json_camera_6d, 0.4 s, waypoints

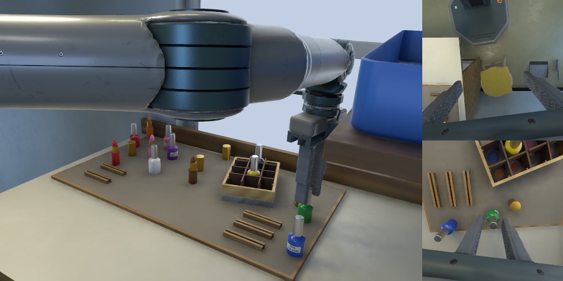R 191 103 706, -4 93 36, 70 -24 67, 38. L -625 -206 733, -3 93 36, -92 -17 34, 128. Base. Camera 419, 3 -93 -36
{"right": {"position": [0.191, 0.103, 0.706], "rotation": [-0.714, -0.278, 0.642, 0.699, -0.237, 0.675], "gripper": 0.038}, "left": {"position": [-0.625, -0.206, 0.733], "rotation": [-0.379, 0.323, -0.867, -0.925, -0.166, 0.342], "gripper": 0.128}, "base": [0.000, 0.000, 0.000]}

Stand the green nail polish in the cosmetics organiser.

{"right": {"position": [0.190, 0.105, 0.707], "rotation": [-0.714, -0.279, 0.642, 0.699, -0.240, 0.674], "gripper": 0.000}, "left": {"position": [-0.626, -0.206, 0.733], "rotation": [-0.379, 0.323, -0.867, -0.925, -0.166, 0.342], "gripper": 0.128}, "base": [0.000, 0.000, 0.000]}
